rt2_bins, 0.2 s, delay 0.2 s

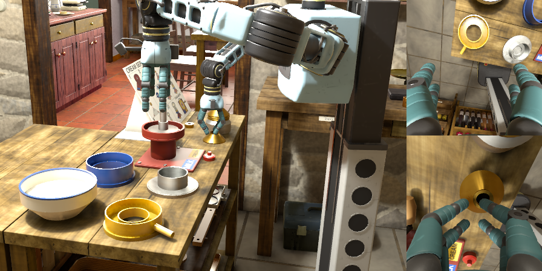R 309 -352 49, 0 0 -100, -100 -5 0, 14, tips 19 -15 131, 19 15 131, -19 14 131, -19 -15 131. L 447 273 329, 0 0 -100, 0 -100 0, 112, tips 19 66 131, 19 -66 131, -19 -66 131, -19 66 131. Base. Camera 342 1397 631, 0 -94 -33, -100 0 2

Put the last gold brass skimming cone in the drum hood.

0 128 128 124 128 128 128 222 128 128 128 128 128 128 128 128 128 128 128 128 128 128 128 128 128 128 0 128 128 128 128 128 128 128 128 128 128 128 128 128 128 128
